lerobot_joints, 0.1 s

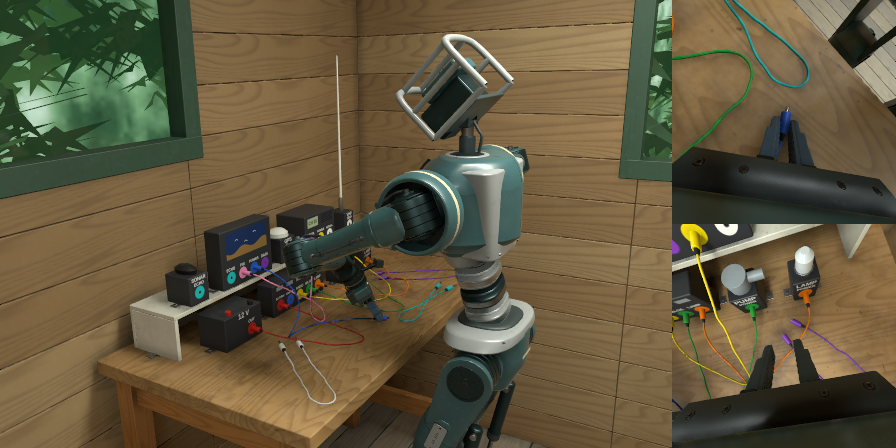R joints 85 87 -101 118 63 -52 41, 444 -398 980, 50 1 -87, 1 -100 -1, 27. L joints 66 8 -101 81 98 -62 -75, 320 -88 835, -40 -31 -86, -62 79 0, 12. Torso joints 466. Base. Camera -493 1345 1559, 53 -80 -26, -84 -55 -3
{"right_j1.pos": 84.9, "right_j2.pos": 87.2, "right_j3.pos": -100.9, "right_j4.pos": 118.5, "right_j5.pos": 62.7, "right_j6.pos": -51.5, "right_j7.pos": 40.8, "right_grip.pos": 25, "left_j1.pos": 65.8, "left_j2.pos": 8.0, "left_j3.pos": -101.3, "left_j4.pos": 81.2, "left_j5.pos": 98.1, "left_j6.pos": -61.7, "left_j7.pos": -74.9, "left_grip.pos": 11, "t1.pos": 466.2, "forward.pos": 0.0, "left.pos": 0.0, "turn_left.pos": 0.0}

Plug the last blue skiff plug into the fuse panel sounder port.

{"right_j1.pos": 84.3, "right_j2.pos": 86.9, "right_j3.pos": -101.2, "right_j4.pos": 117.5, "right_j5.pos": 63.1, "right_j6.pos": -50.0, "right_j7.pos": 38.8, "right_grip.pos": 25, "left_j1.pos": 66.1, "left_j2.pos": 8.1, "left_j3.pos": -101.2, "left_j4.pos": 81.8, "left_j5.pos": 98.1, "left_j6.pos": -61.9, "left_j7.pos": -74.4, "left_grip.pos": 0, "t1.pos": 466.0, "forward.pos": 0.1, "left.pos": 0.0, "turn_left.pos": 0.0}
